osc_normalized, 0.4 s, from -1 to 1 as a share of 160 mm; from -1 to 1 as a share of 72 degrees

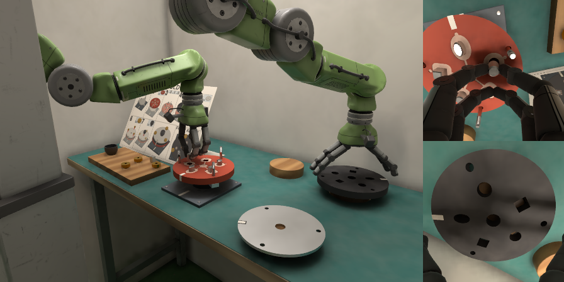R 551 -453 57, 0 0 -100, -46 89 0, 126, tips 19 -101 127, 18 102 129, -18 102 129, -18 -101 130. L 396 -34 97, 0 0 -100, 41 91 0, 11, tips 18 13 146, 18 -14 146, -18 -6 143, -18 6 143. Base. Camera -304 -528 406, 81 50 -30, 52 -85 -2

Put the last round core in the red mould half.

[0.000, 0.000, 0.000, 0.000, 0.000, 0.000, -1.00, 0.000, 0.000, 0.000, 0.000, 0.000, 0.000, 0.000, 0.000, 0.000, 0.000, 0.000, 0.000, -0.011, 0.009, -0.062, 0.000, 0.000, 0.000, 1.00, 0.000, 0.000, 0.000, 0.000, 0.000, 0.000, 0.000, 0.000, 0.000, 0.000, 0.000, 0.000, 0.000, 0.000, 0.000]
